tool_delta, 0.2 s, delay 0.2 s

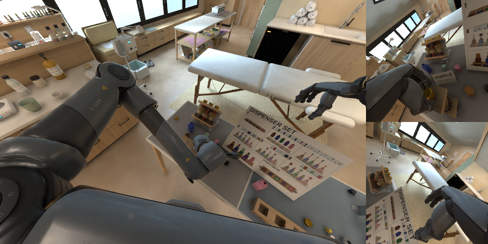R 468 333 324, 0 100 0, 9 0 100, 68, tips 17 4 124, 27 89 125, 6 89 125, -16 89 121. L 93 551 249, 1 100 0, 14 0 -99, 35, tips 16 -20 123, 26 -72 125, 6 -72 125, -13 -40 66. Base. Camera 1580, 0 79 61, 100 0 0

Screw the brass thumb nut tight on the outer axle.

R500500500500500500499t500500500i500501500m500500500r500500500 L500500500500500503473t500491500i499510500m500508500r500500500 B500500500
